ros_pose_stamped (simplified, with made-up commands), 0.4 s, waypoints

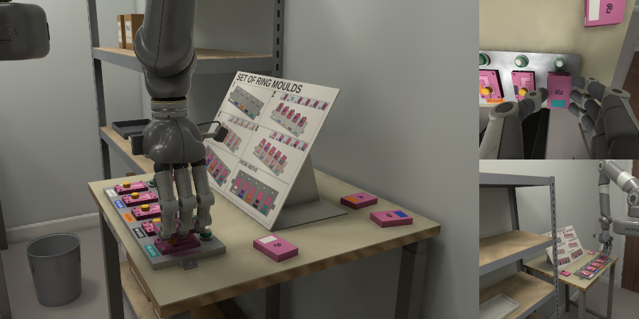R 324 -156 64, 0 -3 -100, -1 -100 3, 39, tips 0 -32 175, 30 30 178, 0 30 178, -30 30 178. Base. Camera 95 -827 376, 45 85 -28, 89 -46 0
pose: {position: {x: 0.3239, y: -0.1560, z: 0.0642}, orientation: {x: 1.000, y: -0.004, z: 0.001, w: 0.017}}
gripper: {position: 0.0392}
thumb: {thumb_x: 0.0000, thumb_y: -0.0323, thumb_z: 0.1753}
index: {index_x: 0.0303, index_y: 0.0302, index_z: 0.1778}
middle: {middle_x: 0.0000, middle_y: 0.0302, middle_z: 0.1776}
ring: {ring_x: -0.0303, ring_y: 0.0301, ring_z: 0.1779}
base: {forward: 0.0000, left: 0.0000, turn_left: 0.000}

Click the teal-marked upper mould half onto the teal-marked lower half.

pose: {position: {x: 0.3236, y: -0.1559, z: 0.0496}, orientation: {x: 1.000, y: -0.004, z: 0.001, w: 0.017}}
gripper: {position: 0.0242}
thumb: {thumb_x: 0.0000, thumb_y: -0.0070, thumb_z: 0.1660}
index: {index_x: 0.0303, index_y: 0.0154, index_z: 0.1738}
middle: {middle_x: 0.0000, middle_y: 0.0159, middle_z: 0.1736}
ring: {ring_x: -0.0303, ring_y: 0.0153, ring_z: 0.1738}
base: {forward: 0.0002, left: 0.0000, turn_left: 0.000}
